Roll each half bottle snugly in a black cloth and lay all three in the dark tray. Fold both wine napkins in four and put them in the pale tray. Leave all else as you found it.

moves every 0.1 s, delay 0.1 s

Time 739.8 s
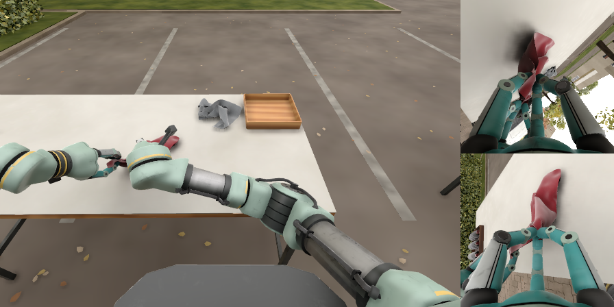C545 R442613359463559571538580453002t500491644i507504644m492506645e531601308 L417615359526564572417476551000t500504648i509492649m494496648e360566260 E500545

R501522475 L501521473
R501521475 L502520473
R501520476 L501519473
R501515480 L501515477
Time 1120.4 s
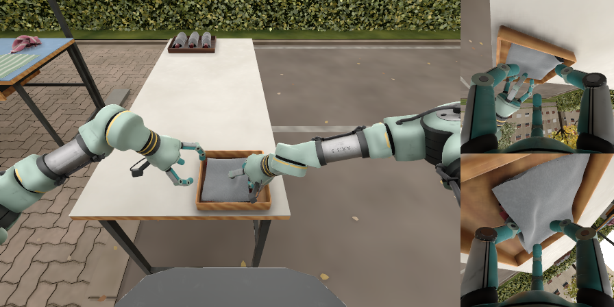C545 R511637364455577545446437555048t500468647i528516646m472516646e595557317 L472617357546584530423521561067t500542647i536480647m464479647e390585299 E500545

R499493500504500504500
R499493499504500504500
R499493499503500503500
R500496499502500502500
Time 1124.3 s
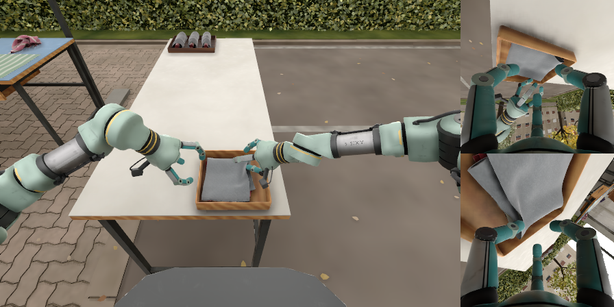C545 R514631376440565547449424540048t500468647i528516646m472516647e601557314 L472617357546584530423521561067t500542647i536480647m464479647e390585299 E500545

R501499498
hold
hold
hold
R500499498499500499500
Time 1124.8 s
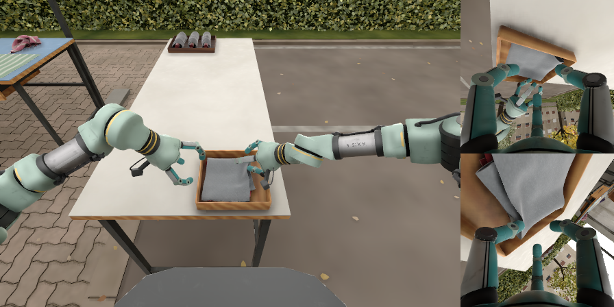C545 R515631375440565547449424540048t500468647i528516646m472516647e601557314 L472617357546584530423521561067t500542647i536480647m464479647e390585299 E500545

R499499496497501496500
R499499495494502492500e482477510 Le502499501
R499500494492503490500e474471513
R498500494492503490500
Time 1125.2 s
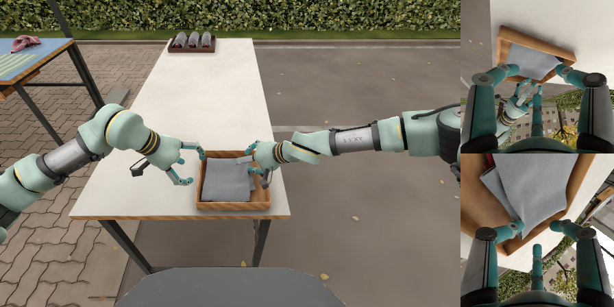C545 R515632374446572544445431546048t500468647i528516646m472516646e596551316 L472617357546584530423521561067t500542647i536480647m464479647e390585299 E500545

R498503494493503491500
R499504495493503492500
R499505497494502493500
R499504498495502494500e476490508
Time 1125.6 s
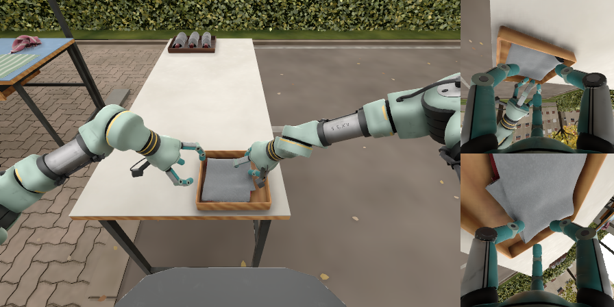C545 R514634373456581539440441554048t500468647i528516646m472516647e588542320 L472617357546584530423521561067t500542647i536480647m464479647e390585299 E500545

R499505498497501495500e485498505
R499505498e493505503
R500506498e497509502
R500505498
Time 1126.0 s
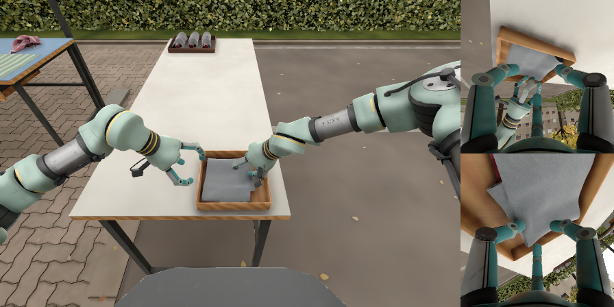C545 R514636373460584537438445556048t500468647i528516646m472516647e585543321 L472617357546583530423521561067t500542647i536480647m464479647e390585299 E500545

R500504498
R500503498
hold
hold
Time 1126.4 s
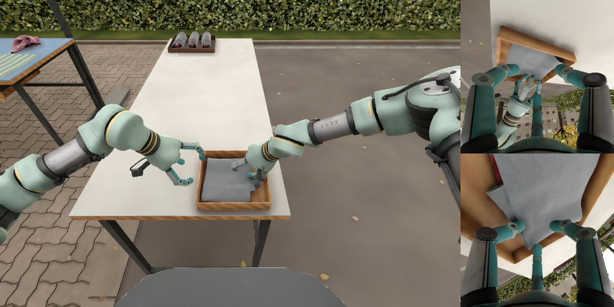C545 R514637373460584537438445556048t500468646i528516646m472516646e585544321 L472617357546583530423521561067t500542647i536480647m464479647e390585299 E500545

hold
R501496497500501500500
R502493497
R503489495499501500500
R504487494499501500500
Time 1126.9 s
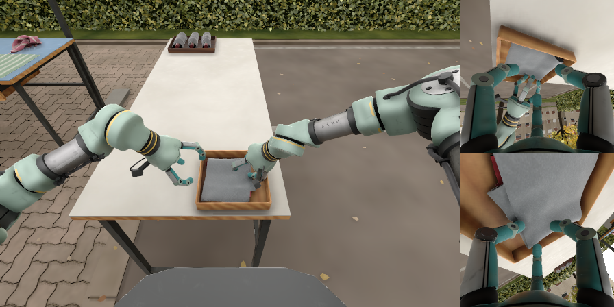C545 R514636372460584537438445557048t500468646i528516646m472516646e585543321 L472617357546584530423521561067t500542647i536480647m464479647e390585299 E500545

R504487490499502500500
R505489487
R505492484500502499500
R505496483500502499500
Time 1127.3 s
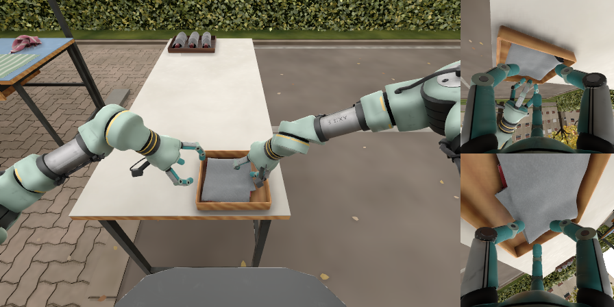C545 R516632369461584537439446558048t500468646i528516646m472516646e589540319 L472617357546583530423521561067t500542647i536480647m464479647e390585299 E500545

R504498484499502499500
R502500485499502500500
R501500488
R501501490
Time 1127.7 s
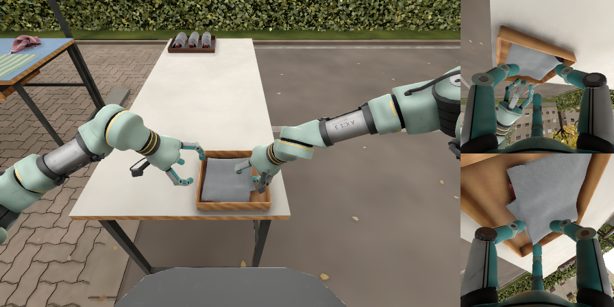C545 R517632364462585538440447560048t500468646i528516646m472516647e591540318 L472617357546584530423521561067t500542647i536480647m464479647e390585299 E500545

hold
R500500496
hold
hold
hold
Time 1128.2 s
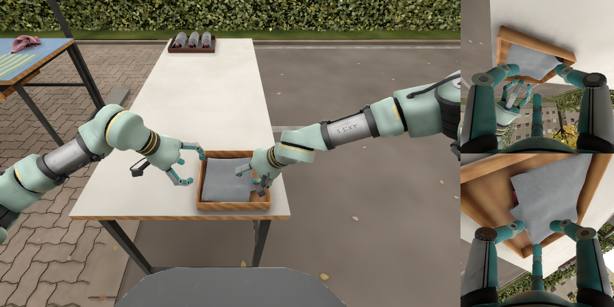C545 R517632363462585537440447560048t500468646i528516646m472516647e592541318 L472617357546584530423521561067t500542647i536480647m464479647e390585299 E500545

hold
R500500496499501499500
R499501495499502498500
R498502494498503498500
R498503494498503498500
R498504495498503498500e495507503
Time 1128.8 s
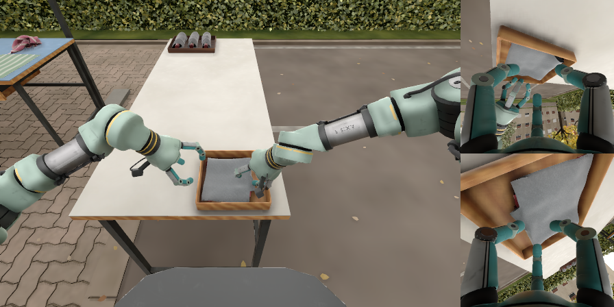C545 R516633361465586537441449563048t500468646i528516646m472516647e590541319 L472617357546584530423521561067t500542647i536480647m464479647e390585299 E500545

R499505496e498510502
R499505497499501499500e498511502
R500505498500501499500e500510501
R500506498e497509502
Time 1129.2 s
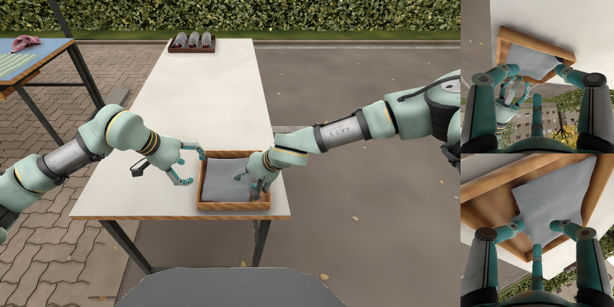C545 R516635360467587536441451565048t500468646i528516646m472516647e590544319 L472617357546584530423521561067t500542647i536480647m464479647e390585299 E500545

R500506498e497508502
R500504499
R500503499
R501503499
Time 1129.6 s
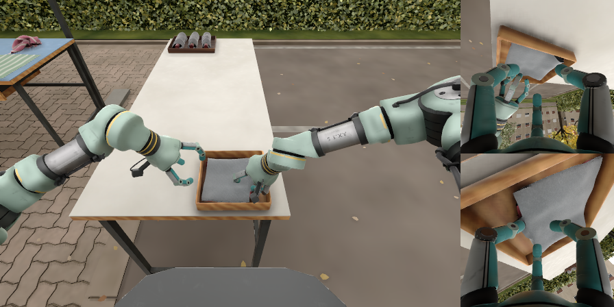C545 R516638360468588536442452565048t500468646i528516646m472516647e590547320 L472618357546583530423521561067t500542647i536480647m464479647e390586299 E500545

hold
hold
hold
hold
R500499498
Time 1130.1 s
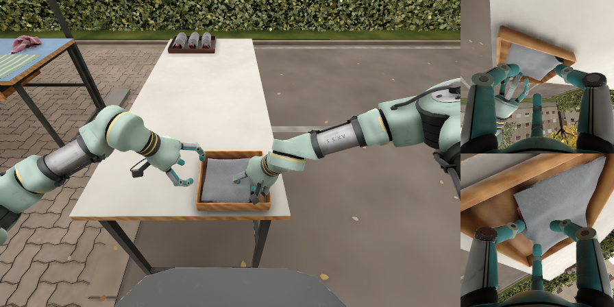C545 R516639360468587536442452565048t500468646i528516646m472516647e590547320 L472618357546584530423521561067t500542647i536480647m464479647e390586299 E500545

R500500498
R499501498
R498501499
R497500500
R497499501501500502500
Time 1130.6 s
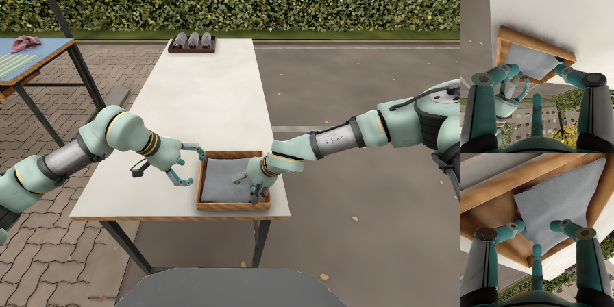C545 R515640360468587536442452565048t500468646i528516646m472516646e589548320 L472618357546584530423521561067t500542647i536480647m464479647e390586299 E500545

R496498501503499503500
R497498501504499504500
R497497500505499505500
R497496500506499506500
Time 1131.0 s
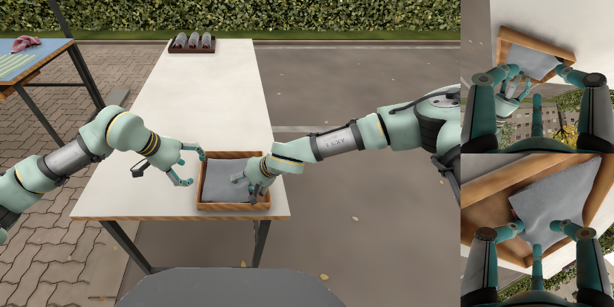C545 R514639361464584540443446562048t500468646i528516646m472516647e591551319 L472618357546583530423521561067t500542647i536480647m464479647e390586299 E500545

R497496500507499506500
R496496500507498506500
R497496500507498507500
R497494500507498507500
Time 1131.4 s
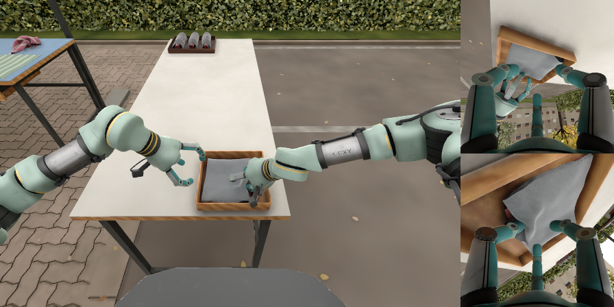C545 R512638362457578546446437556048t500468646i528516646m472516646e596557317 L472618357546583530423521561067t500542647i536480647m464479647e390586299 E500545

R499494499507499507500
R498493499506499506500
R500493499505499505500e511517492
R499493499e507511495
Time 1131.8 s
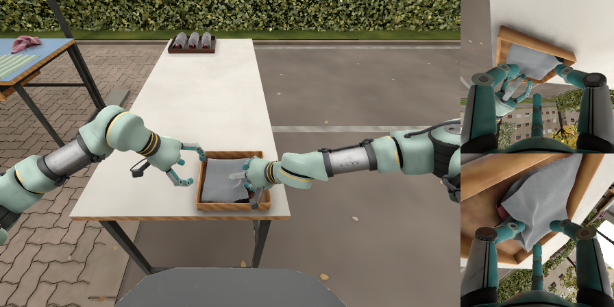C545 R511636362450571550451429551048t500468646i528516646m472516647e600562314 L472618357546584530423521561067t500542647i536480647m464479647e390585299 E500545

R500494500e504507497
L500498499
R500497499
hold
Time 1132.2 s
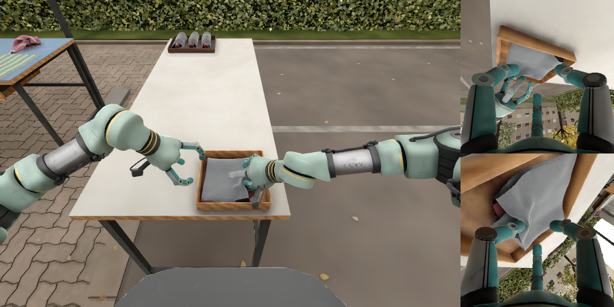C545 R511634363450570551451428550048t500468646i528516646m472516646e602564313 L472617357546583530423521561067t500542647i536480647m464479647e390585299 E500545

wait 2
R500499500497500497500
R498500502494500494500
R496501503491500491500
R496502503489500489500
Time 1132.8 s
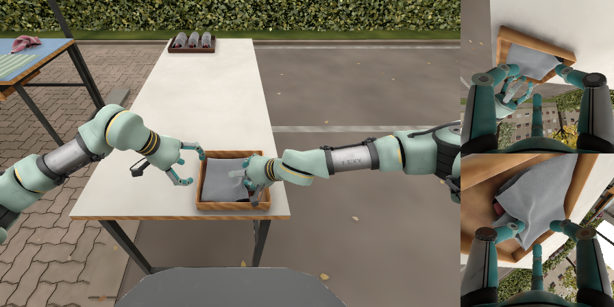C545 R511634363453574548448433553048t500468646i528516646m472516646e597558316 L472617357546584530423521561067t500542647i536480647m464479647e390585299 E500545

R496502502488500487500
R497502502487500486500m501500500
R498502502487500487500
R498502502488500487500m500499500
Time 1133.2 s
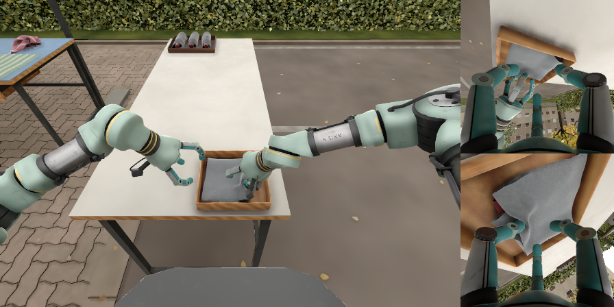C545 R510636364465587535439451562048t500468646i528516646m472516646e584545322 L472617357546584530423521561067t500542647i536480647m464479647e390585299 E500545

R498502500489500489500t500504499i496498499m504497499
R499502499491500491500t500503500i498499500m503498500
R501502497494500495500i498499500
R503501496t500505499i494496498m506496498
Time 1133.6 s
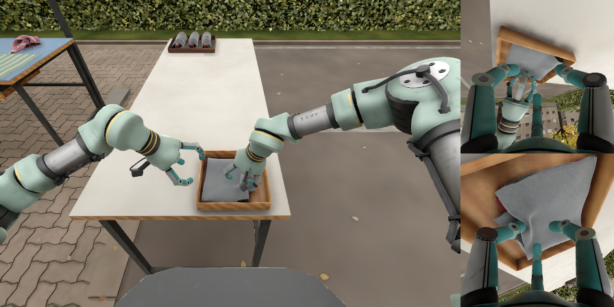C545 R510638364477594523434467567042t500471646i526515646m475514646e575542324 L472617357546583530423521561067t500542647i536480647m464479647e390585299 E500545

R503500496t500504500i497498500m503498500
R504500496t500504501i497498501m503498501
R503500497t500503501i499499502m502499502
R503500497t500504501i497499501m503498501
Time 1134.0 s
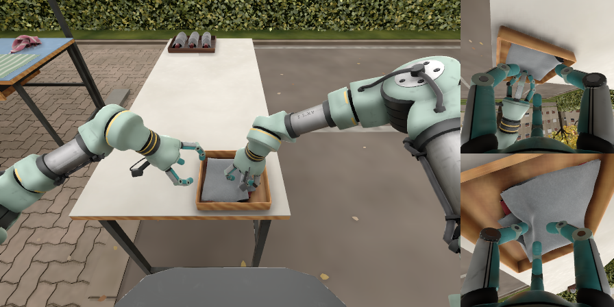C545 R510638363478595522433469567034t500475647i522513646m478512647e575542324 L472617357546583530423521561067t500542647i536480647m464479647e390585299 E500545

R503500496t500504500i496498500m504498500
R503500496t500504499i496498499m505498498
R503500496t500507497i491495496m509495496
R503500496t500505500i496497500m505498500
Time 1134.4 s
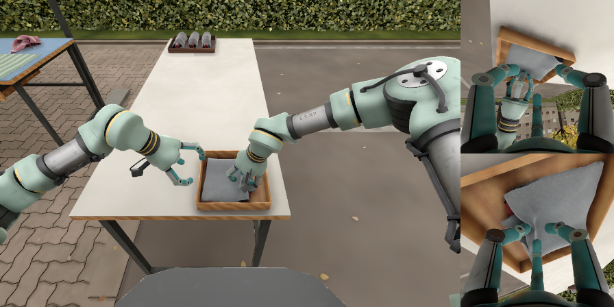C545 R511639363478595522433469568025t500480646i518511646m483510646e576542323 L472617357546583530423521561067t500542647i536480647m464479647e390585299 E500545

R503500496m502499501
R503499496t500502501i499499502m501499502
R503499497t500503501i497498501m502498501
R503499497t500502499i498499499m502498499
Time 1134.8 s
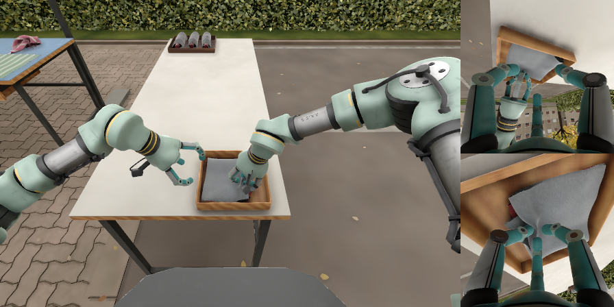C545 R512639362478595522433469567015t500485646i514508647m487508647e577542323 L472617357546583530423521561067t500542647i536480647m464479647e390585299 E500545

R503500496t500507497i492496496m508495496
R503500496t500511495i487493493m513493493
R503500496t500510495i487493493m513493493
Ri492495495
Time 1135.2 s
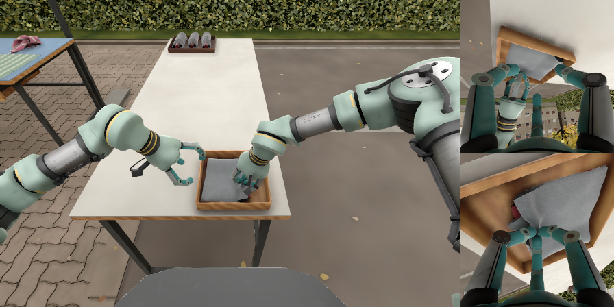C545 R513639361478595522433469568000t500492644i507504643m494503643e578542323 L472617357546583530423521561067t500542647i536480647m464479647e390585299 E500545

R502500497i493496496
Rt500505498
R501499498
hold
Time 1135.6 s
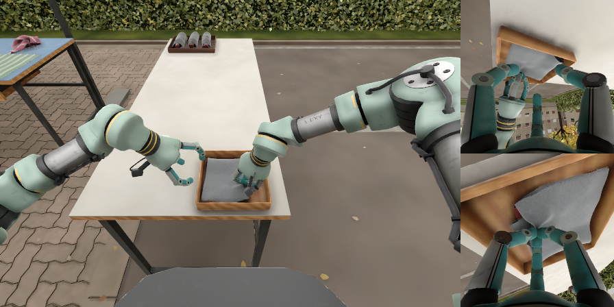C545 R513640360478595522433469568000t500492644i506503643m494503644e578542323 L472617357546583530423521561067t500542647i536480647m464479647e390585299 E500545

Rt500506497
Rt500498502i503502503m498502503
Rt500500502i501501503m499501503
Rt500501502m500500502
Rt500503501i498499501m503498501
Rt500505500i496498500m504498500
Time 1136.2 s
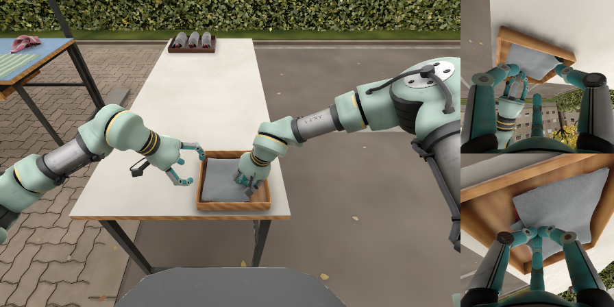C545 R513640360478595522433469568001t500492647i508505646m493504647e578542323 L472617357546583530423521561067t500542647i536480647m464479647e390585299 E500545

Rt500506500i496498500m505497500
R501498498t500497499i502501500m497501499
R501495498i502501499
R502492499500499500500i501500499m498501498
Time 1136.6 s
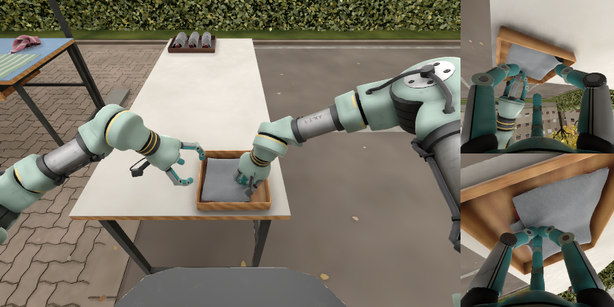C545 R513639360478595522433469568002t500491647i508505647m492505647e578541323 L472617357546583530423521561067t500542647i536480647m464479647e390585299 E500545

R502490498499496499500t500495500i504502500m496502500
R503490498499493499500t500495500i505503500m495503500
R503490499499492498500t500494500i505503500m495503500
R503492500498491498500i504502500m496503500e497495500
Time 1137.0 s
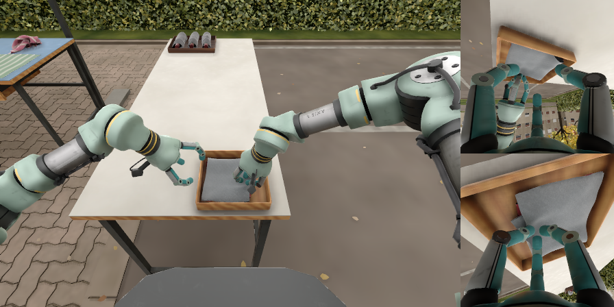C545 R514636360478595520428470563013t500485647i513507647m488507646e579539322 L472617357546583530423521561067t500542647i536480647m464479647e390585299 E500545

R503495499498492498500t500495500i505503500m495503500e488488501
R503497498499493498500t500495500i505503500m495503500e481481501
R503498497500495498500t500495500i505503500m495503500e478478500
R503498497501497499500t500495500i504503500m495502500e479481500
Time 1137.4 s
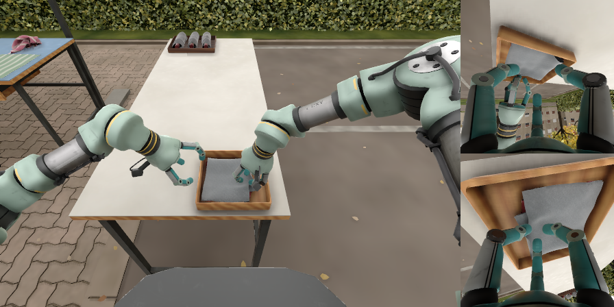C545 R515635360479596516422473557025t500479647i518510647m482510646e574532322 L472617357546584530423521561067t500542647i536480647m464479647e390585299 E500545

Rt500495500i505503500m495502500
Rt500495500i505503500m495503500
R501500498t500496500
R501500499t500495500i504502500m496503500e504510502
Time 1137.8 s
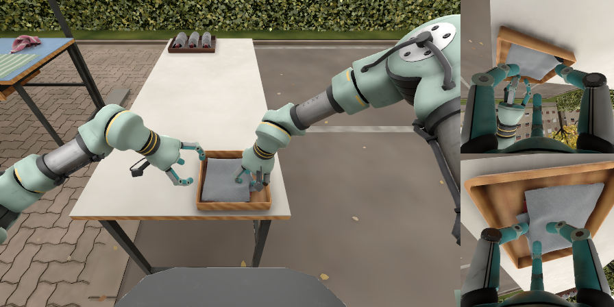C545 R515635360479596516421473556037t500473647i523513647m477513646e571529322 L472617357546583530423521561067t500542647i536480647m464479647e390585299 E500545

R499500500m497502500e505511502
R499500500e505511502
Re503507501
hold
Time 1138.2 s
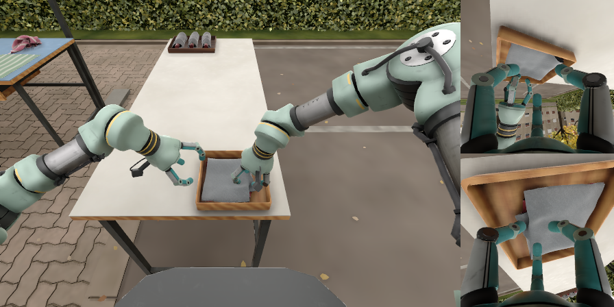C545 R515636360479596516421473556043t500470647i525515647m474515646e572531322 L472617357546583530423521561067t500542647i536480647m464479647e390585299 E500545

hold
hold
R500501499501501501500
R499503500501502502500e505510501
R498505499501503502500e505514502
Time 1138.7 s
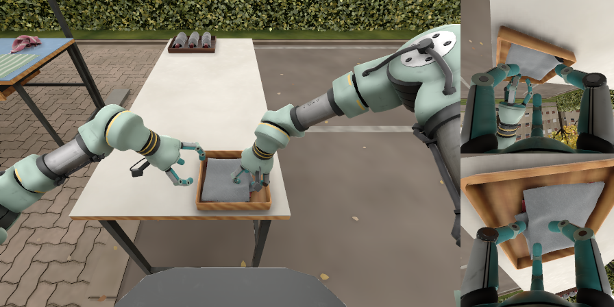C545 R515636361478596517422472556044t500470647i526515647m474515646e573532322 L472617357546583530423521561067t500542647i536480647m464479647e390585299 E500545

R498505499501503502500e506515502
R499505499501502502500e506512501
R500505499501502502500e506513501
R500505498e506514501
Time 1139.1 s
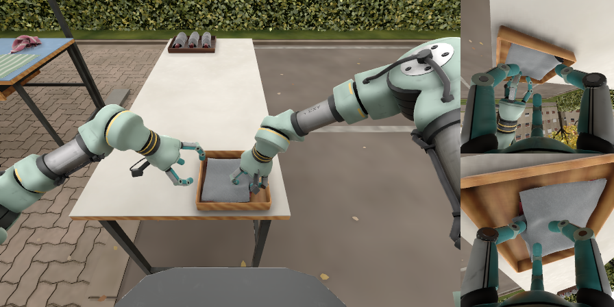C545 R514639361476595519425470558044t500470647i526515647m474515646e575536323 L472617357546583530423521561067t500542647i536480647m464479647e390585299 E500545

R501504498e505513501
Re503510501
R501501499t500502500i499499500m501499500
R500500499t500504499i496497499m504497499
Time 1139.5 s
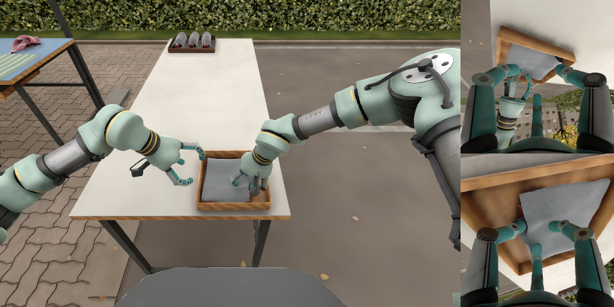C545 R514640361476595519425469559043t500470647i525515647m474515646e576539323 L472617357546583530423521561067t500542647i536480647m464479647e390585299 E500545

R499500500t500502500i498499500m502499500
R498500500t500502499i497499499m503499499
R498499500t500505499i493496498m506497498
R498499500t500501500i500500501m500500501
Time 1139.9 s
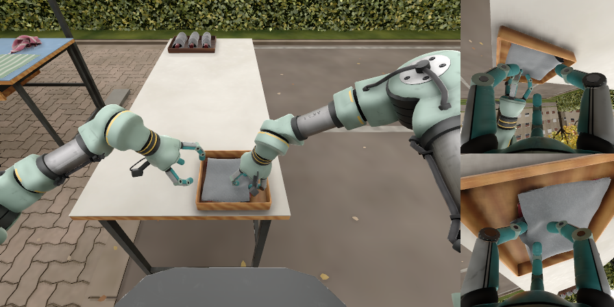C545 R513640361476595519425469559035t500474646i522512646m478513645e576540323 L472617357546583530423521561067t500542647i536480647m464479647e390585299 E500545

R498499500t500502499i497498499m503498499
R498500500t500500501i500500501m499500501
R498500499t500503501i497498501m503498501
R498499499t500502501
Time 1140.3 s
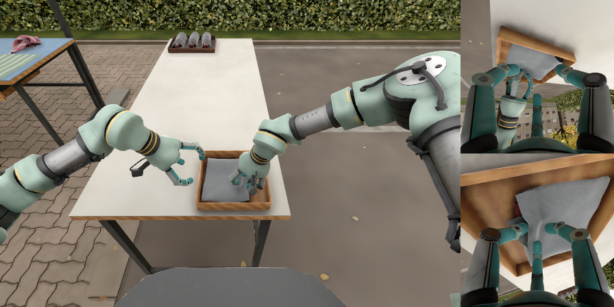C545 R512641362476595519425469559031t500476646i520511646m479512646e575540323 L472617357546583530423521561067t500542647i536480647m464479647e390585299 E500545

R498499499t500504500m503498500
Rt500503499i496498498m503498498
R500499499t500507498i491495496m509495496
Rt500510496i486492493m513493494
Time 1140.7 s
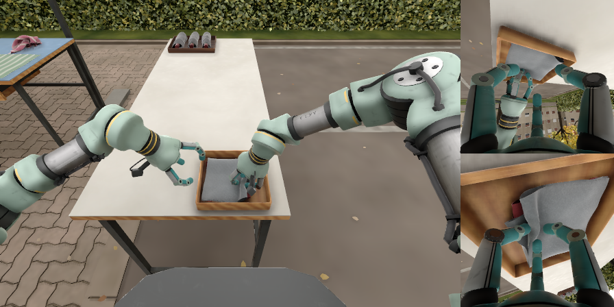C545 R512641362476595519425469559021t500480646i515509645m484509645e574540324 L472617357546583530423521561067t500542647i536480647m464479647e390585299 E500545

Rt500509496
Rt500505498i493496497m506496497
Rt500500501i500500501m500500501
Rt500498502i503502502m497502502
